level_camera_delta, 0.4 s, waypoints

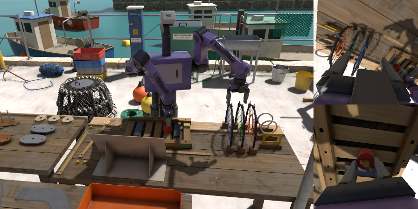R 52 935 1513, 0 100 0, -21 0 98, 50. L 456 686 1326, 0 100 0, -99 0 -12, 94. Base. Camera 1033, -1 46 89, 100 2 0

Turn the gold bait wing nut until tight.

R500500500500500500451 L500500500 B500500500
